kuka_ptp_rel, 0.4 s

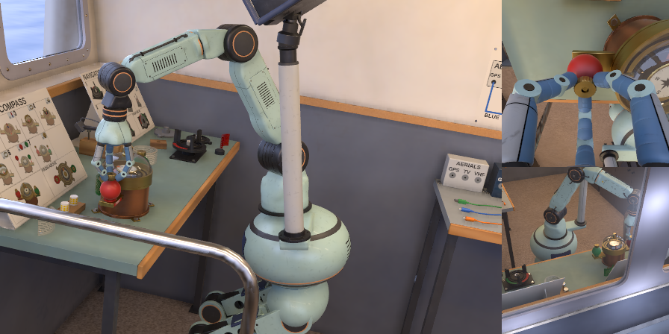R joints -42 17 88 -8 67 164, 371 330 141, -1 0 -100, -48 -87 1, 23, tips 0 -20 147, 17 10 146, -17 9 147. Torso joints 151. Base. Camera -156 1720 705, 11 -94 -32, -98 -17 14

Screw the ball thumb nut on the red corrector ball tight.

PTP_REL {A1 -0.12, A2 -0.15, A3 0.38, A4 -0.12, A5 -0.55, A6 1.81}
GRIP(25.8)
SET_thumb({thumb_x 0.0, thumb_y -1.4, thumb_z 0.3})
SET_index({index_x 1.4, index_y 0.9, index_z 0.1})
SET_middle({middle_x -1.1, middle_y 0.2, middle_z 0.1})
